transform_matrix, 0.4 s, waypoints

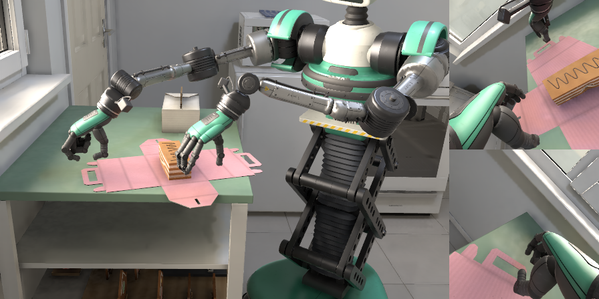R 705 -425 36, 3 -1 -100, 82 -58 3, 18, tips 16 24 107, 17 70 107, 6 43 74, -10 40 66, -21 39 60. L 590 -145 69, -4 -3 -100, -84 54 2, 76, tips 15 -1 124, 21 -92 125, 4 -92 125, -12 -93 122, -28 -94 108. Base. Camera 1428 484 506, -78 -52 -36, -57 82 4
right matrix: 0.577 0.816 0.029 0.705 0.817 -0.577 -0.013 -0.425 0.006 0.032 -0.999 0.036; gripper: 0.018; thumb: 0.016 0.024 0.107; index: 0.017 0.070 0.107; middle: 0.006 0.043 0.074; ring: -0.010 0.040 0.066; little: -0.021 0.039 0.060
left matrix: -0.538 -0.842 -0.039 0.590 -0.842 0.539 -0.027 -0.145 0.044 0.018 -0.999 0.069; gripper: 0.076; thumb: 0.015 -0.001 0.124; index: 0.021 -0.092 0.125; middle: 0.004 -0.092 0.125; ring: -0.012 -0.093 0.122; little: -0.028 -0.094 0.108
base: 0.000 0.000 0.000

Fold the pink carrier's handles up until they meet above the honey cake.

right matrix: 0.577 0.816 0.032 0.710 0.817 -0.577 -0.016 -0.429 0.006 0.036 -0.999 0.025; thumb: 0.016 0.024 0.106; index: 0.017 0.070 0.108; middle: 0.006 0.043 0.075; ring: -0.010 0.040 0.065
left matrix: -0.546 -0.837 -0.032 0.599 -0.836 0.547 -0.037 -0.164 0.049 0.007 -0.999 0.049; gripper: 0.077; thumb: 0.015 0.000 0.124; middle: 0.004 -0.093 0.125; ring: -0.012 -0.094 0.122; little: -0.028 -0.095 0.107
base: 0.000 0.000 0.001
